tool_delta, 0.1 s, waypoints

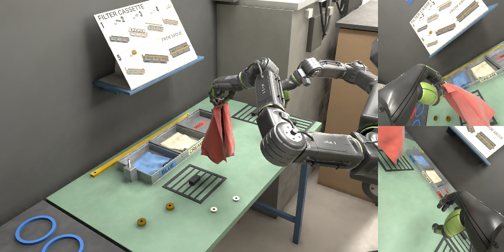R 339 731 1475, -15 99 2, -97 -15 20, 40, tips 15 20 125, 24 75 126, 6 74 126, -10 40 66, -22 39 60. L 78 563 1187, -29 94 17, 81 34 -48, 0, tips 16 -43 122, 24 -57 124, 5 -56 124, -10 -43 56, -22 -42 51. Base. Camera 915, -2 48 88, 100 5 0

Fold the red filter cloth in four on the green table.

R503505503496514507500t500500500i500499500m500500500r500500500l500500500 L511499501t502479490i498511496m500510495r500500500l500500500 B500500500
